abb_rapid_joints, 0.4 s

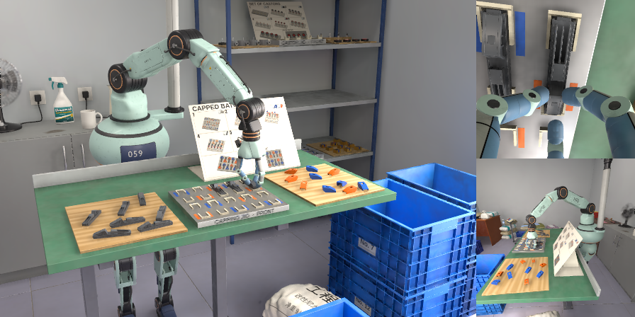R joints -25 57 70 -1 47 -40, 557 280 47, 0 3 -100, 41 91 3, 27, tips 0 -16 147, 12 9 147, -29 17 147. Torso joints 311. Base. Camera 1956 -429 603, -87 41 -29, 43 90 -1
MoveAbsJ [-25.4,57.5,70.0,-0.6,47.3,-40.1], vmax, fine, tool0;
g_MoveTo 27.2;
Set_thumb [0.0,-15.8,146.7];
Set_index [12.4,8.6,146.6];
Set_middle [-29.4,16.9,146.6];
Set_torso [310.9];
Set_base [0.0,0.0,0.0];

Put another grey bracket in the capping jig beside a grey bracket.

MoveAbsJ [-25.4,57.9,69.8,-0.6,46.9,-40.1], vmax, fine, tool0;
g_MoveTo 12.1;
Set_thumb [0.0,-19.9,145.4];
Set_index [13.7,7.9,144.5];
Set_middle [-27.0,15.4,146.6];
Set_base [-0.1,0.0,0.0];
